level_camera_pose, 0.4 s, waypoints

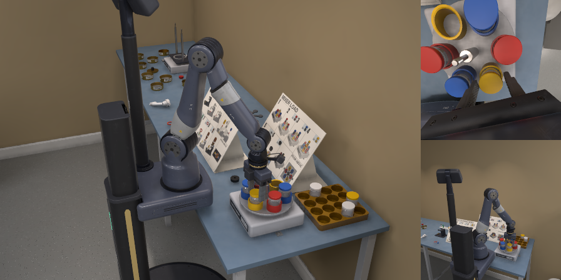R 149 971 1316, -1 100 0, 48 1 -87, 57. Base. Camera 1111, -1 49 87, 100 2 0
R537743579499600500548501413057 B500500500

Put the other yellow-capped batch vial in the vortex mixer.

R538738579499600500548501413057
